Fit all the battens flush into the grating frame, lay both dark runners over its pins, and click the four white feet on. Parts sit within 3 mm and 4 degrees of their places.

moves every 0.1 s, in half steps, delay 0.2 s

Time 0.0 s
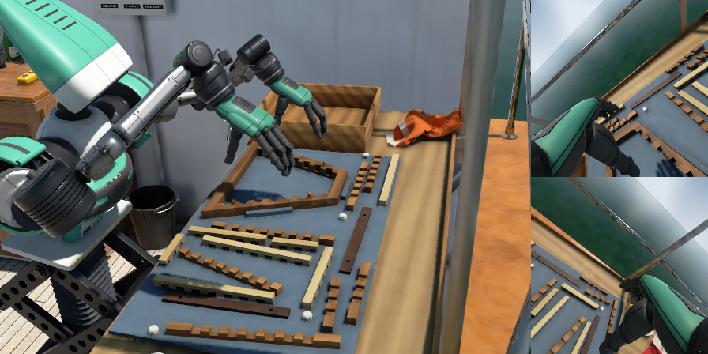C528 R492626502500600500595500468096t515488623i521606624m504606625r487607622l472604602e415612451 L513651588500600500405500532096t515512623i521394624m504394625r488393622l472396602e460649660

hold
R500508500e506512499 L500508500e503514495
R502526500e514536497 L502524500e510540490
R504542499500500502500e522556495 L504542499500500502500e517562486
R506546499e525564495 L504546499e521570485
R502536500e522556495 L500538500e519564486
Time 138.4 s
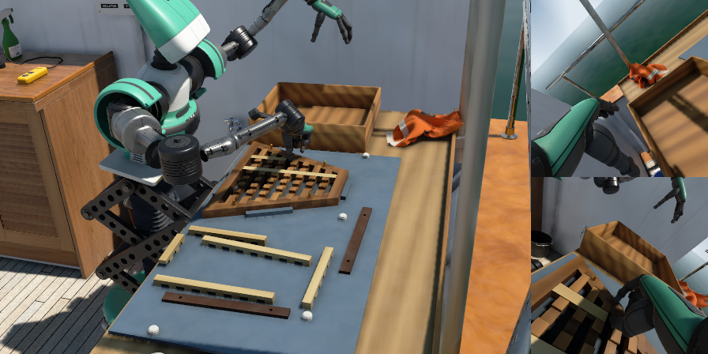C528 R511692644495598517526485595006t515530625i521568625m506534576r487569622l481533563e445651559 L550642752500600501405500532096t515512623i521394624m504394625r488393622l472396602e473651788

R500484498
R501470494500502500500
R503470465500512500500
R502478432500522502500e455486471
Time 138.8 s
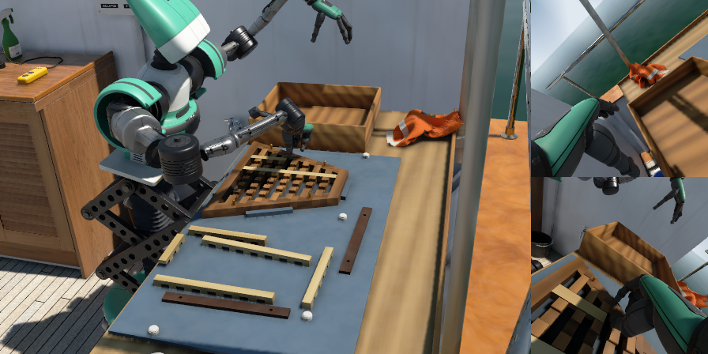C528 R511689644495598517527485595006t515530625i521568625m506534576r487569622l481533563e445650559 L550642752500600501405500532096t515512623i521394624m504394625r488393622l472396602e473651788

R503488407501530504500e439486464
R505496397499534504500
R506500392499536504500
R506500394499538504500
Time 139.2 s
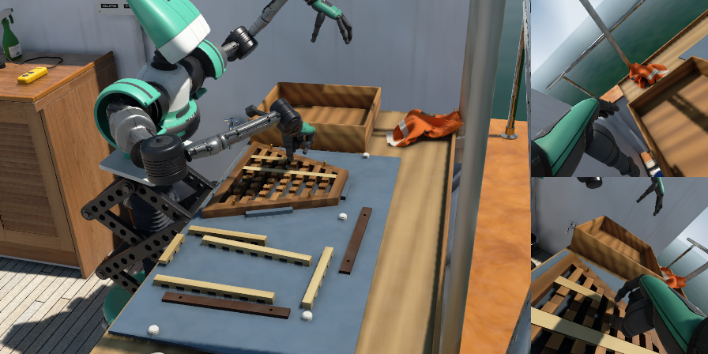C528 R512686626496598518546486588006t515530625i521568625m506534576r487569622l481533563e433648552 L549642752500600501405500532096t515512623i521394624m504394625r488393622l472396602e473651788

R506500394499536504500
R506498394499536504500e450494486
R506500392499536504500e450492488
R506498392498536502500e457494491
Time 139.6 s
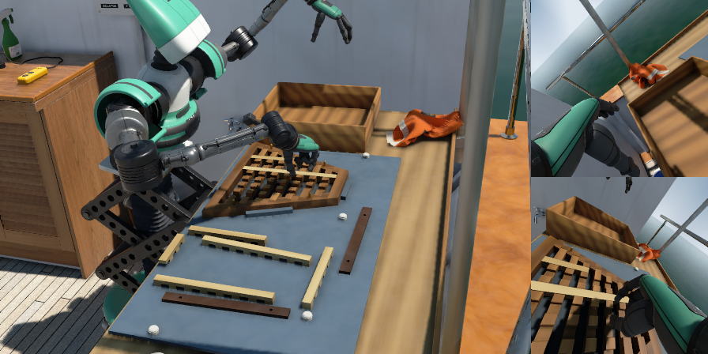C528 R514686603498598519569488572006t515530625i521568625m506534576r487569622l481533563e421648547 L550642752500600501405500532096t515512623i521394624m504394625r488393622l472396602e473651788

R504500395497536505500
R506500394497536505500
R506500394499536504500
R506500394499536504500
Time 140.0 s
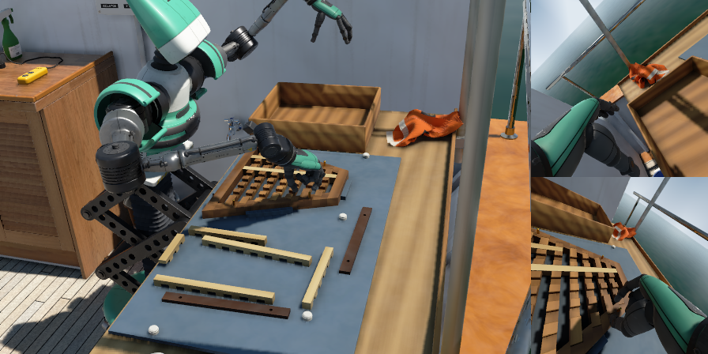C528 R516686579500598518586491550006t515530625i521568625m506534576r487569622l481533563e413648546 L550642752500600501405500532096t515512623i521394624m504394625r488393622l472396602e473651788

R506498394498536502500
R506498394498536502500e494492499
R506500394497536505500
R506498394497536505500
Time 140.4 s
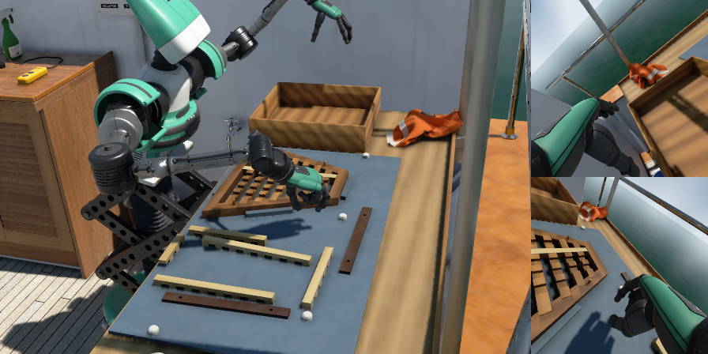C528 R517686556502598518596493525006t515530625i521568625m506534576r487569622l481533563e410648545 L550642752500600501405500532096t515512623i521394624m504394625r488393622l472396602e473651788

R506500394499536504500
R506500394498536502500
R506500394496536503500
R507500396497536505500
